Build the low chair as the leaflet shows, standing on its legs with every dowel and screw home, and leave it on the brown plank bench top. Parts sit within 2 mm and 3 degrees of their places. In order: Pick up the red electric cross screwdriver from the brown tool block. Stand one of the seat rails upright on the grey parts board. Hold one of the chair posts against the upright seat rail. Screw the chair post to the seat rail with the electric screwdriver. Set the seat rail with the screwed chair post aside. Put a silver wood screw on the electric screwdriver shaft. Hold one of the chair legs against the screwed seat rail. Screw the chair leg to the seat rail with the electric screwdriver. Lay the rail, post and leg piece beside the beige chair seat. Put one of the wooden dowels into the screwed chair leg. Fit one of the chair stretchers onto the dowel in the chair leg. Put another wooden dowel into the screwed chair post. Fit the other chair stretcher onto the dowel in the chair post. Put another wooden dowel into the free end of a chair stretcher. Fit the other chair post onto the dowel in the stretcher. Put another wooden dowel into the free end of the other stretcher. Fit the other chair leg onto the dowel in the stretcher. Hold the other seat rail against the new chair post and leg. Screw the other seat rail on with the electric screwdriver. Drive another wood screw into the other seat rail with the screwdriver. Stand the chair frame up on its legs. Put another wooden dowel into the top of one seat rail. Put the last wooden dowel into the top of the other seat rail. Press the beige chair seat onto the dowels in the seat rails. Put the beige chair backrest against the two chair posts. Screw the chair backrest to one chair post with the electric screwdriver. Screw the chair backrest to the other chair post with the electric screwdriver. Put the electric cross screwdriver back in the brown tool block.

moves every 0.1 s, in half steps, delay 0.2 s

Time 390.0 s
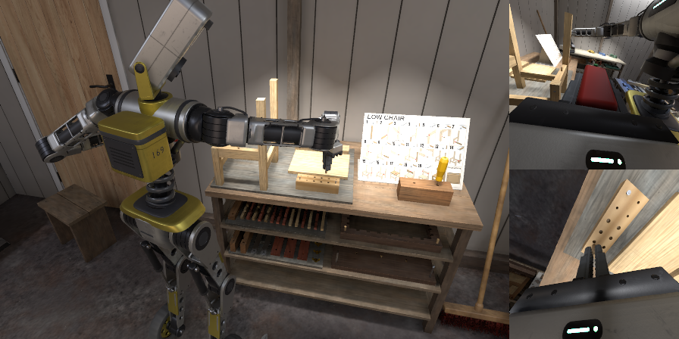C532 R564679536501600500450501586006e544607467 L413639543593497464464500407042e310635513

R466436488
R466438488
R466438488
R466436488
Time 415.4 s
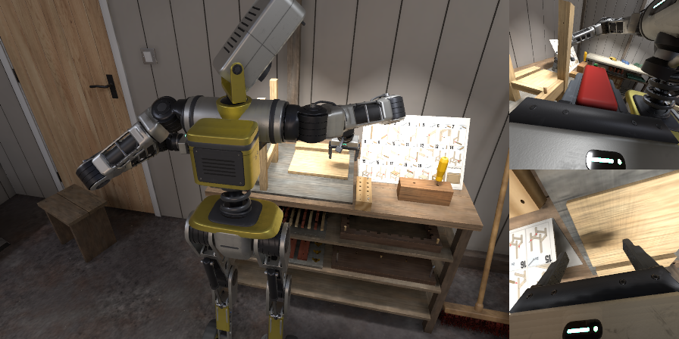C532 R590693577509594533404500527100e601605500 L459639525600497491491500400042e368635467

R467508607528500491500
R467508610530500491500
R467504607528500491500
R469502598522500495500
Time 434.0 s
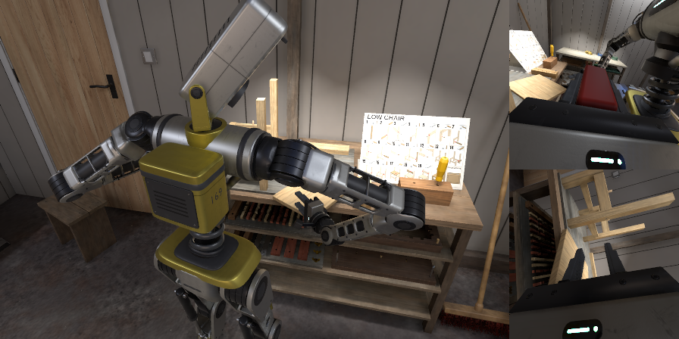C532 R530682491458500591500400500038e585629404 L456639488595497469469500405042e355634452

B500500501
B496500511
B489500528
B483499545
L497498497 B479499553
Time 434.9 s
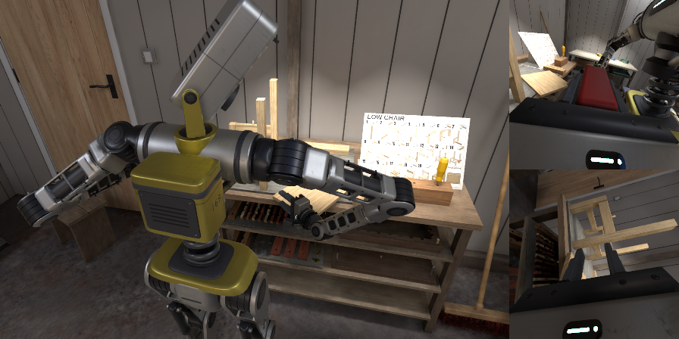C532 R512682493442500581500400500038e582628419 L440639475599497488488500401042e348634421

L502500501 B516500486
B532499471
R503502503 B543499461
B546498458
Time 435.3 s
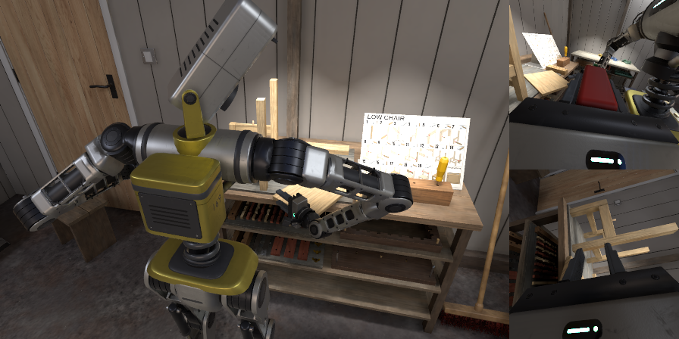C532 R516682497444500583500400500038e584628421 L443639481599497485485501401042e350634430

R501500498 B542498462
L501498498 B530499473
B513500488
R497498497 L497498495
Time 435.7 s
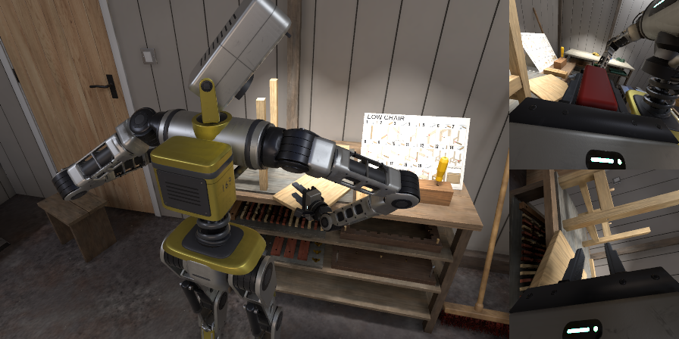C532 R532683507454500589500400500038e590628424 L457639500596497474474500404042e358635459

hold
hold
hold
hold
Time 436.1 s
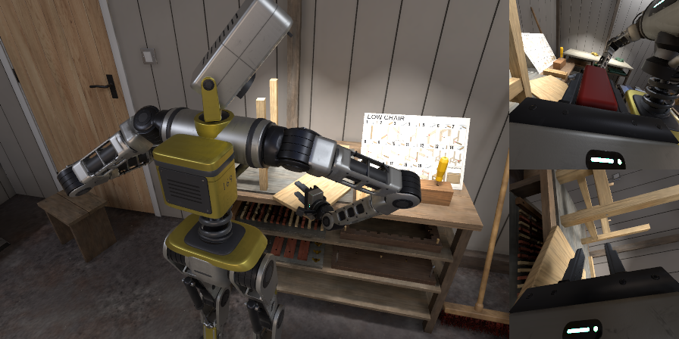C532 R531682507454500589500400500038e590628424 L457639500596497474474500404042e358634459

hold
R499512494
R499526486
R497544466
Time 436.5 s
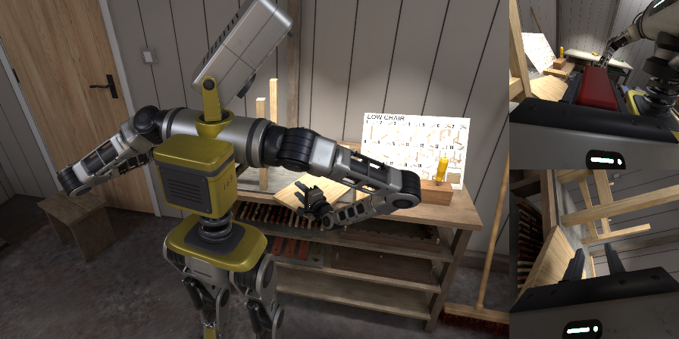C532 R531684506454500589500400500038e590629424 L457639500596497474474500404042e358634459

R496560451500502500500
R505576450
R514586457500504500500
R518594471
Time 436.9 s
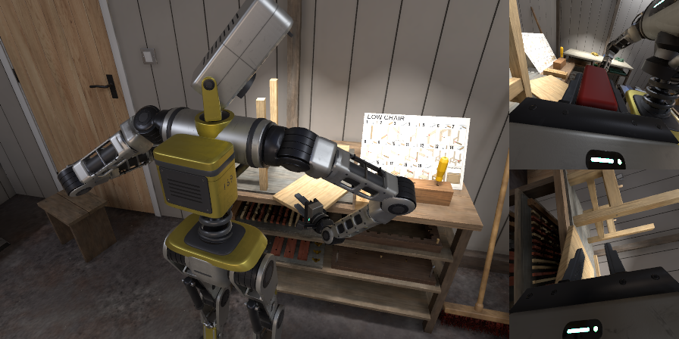C532 R531696497454500589500400500038e586635424 L457639500596497474474500404042e358634459

R520596485e454560527
R519592502500502500500e447562537
R515584520
R504564537498502499500
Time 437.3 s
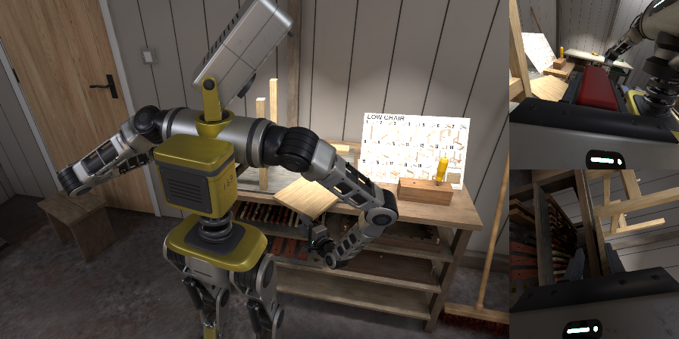C532 R535717494456499590501400499038e576649429 L457639500596497474474500404042e358634459

R492544548
R489524542
R489510530
R495502516
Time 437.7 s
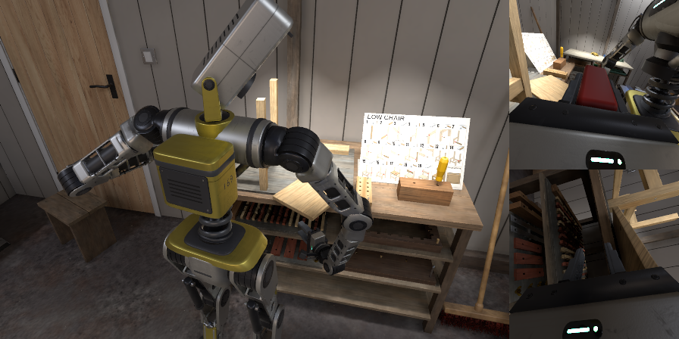C532 R534727502456499590501400499038e565658436 L457639500596497474474500404042e358635459

R498500506
hold
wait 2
R507498485 L494496511497504500500
R517494467503500500500 L488496524492512504500
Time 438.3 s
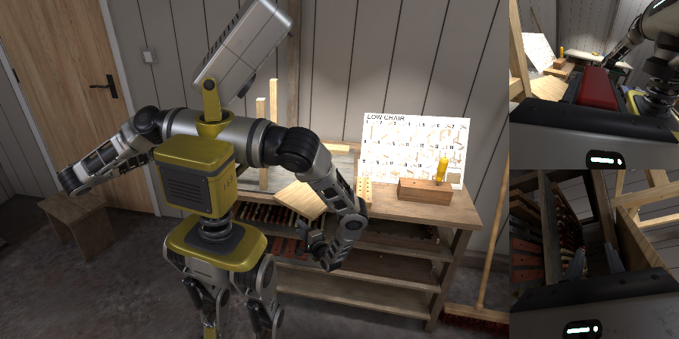C532 R534727505457500590500400500038e564658437 L457639500596497473473500404042e358635459

R527484442506502502500 L481494536482530509500
R534472427512504504500 L475492544473542514500
R532458436516506505500 L476492545472542519500
R524446452521508506500 L480492540474536520500e501450617
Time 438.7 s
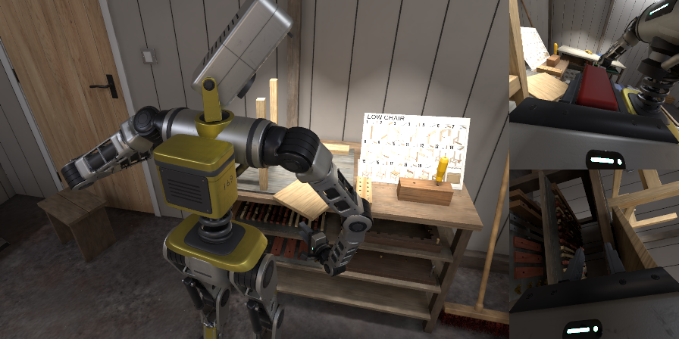C532 R538725495458497590501400497038e568656430 L454638506591498458458490410042e356632479

R519442461521510506500 L478492539474532523500e511464594
R516426471524518509500e520480475 L474492548476530529500e529504572
R514406486530528514500e520478475 L469490557479528535500e544534559
R512396502530538517500e516482474 L468492564484524541500
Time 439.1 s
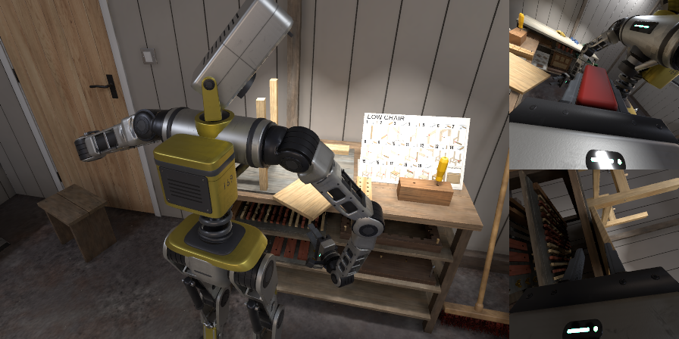C532 R543713485465482592505402482038e573652423 L448637515576501435440463429042e359627501

R509390515528548520500e510488475 L469496570494520549500
R506394531522558523500e500498484 L468496574507512555500
R503408544513566526500e485514496 L467498576519506556500e530466561
R500432551500568526500e471530507 L465500577530500558500e520444555
